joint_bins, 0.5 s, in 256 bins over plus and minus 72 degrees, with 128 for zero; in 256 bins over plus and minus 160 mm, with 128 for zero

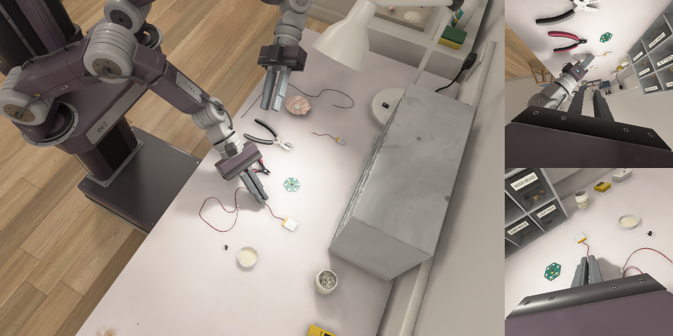R joints -27 54 89 -95 34 135, 632 -60 24, 72 -26 -64, -39 -92 -8, 5. L joints 17 47 70 63 80 37, 567 100 198, 20 -85 -48, 91 -2 42, 22. Torso joints 519. Camera 788 -407 862, -23 43 -87, 88 48 1

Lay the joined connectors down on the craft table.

126 131 123 138 132 118 0 128 128 128 128 128 128 50 128
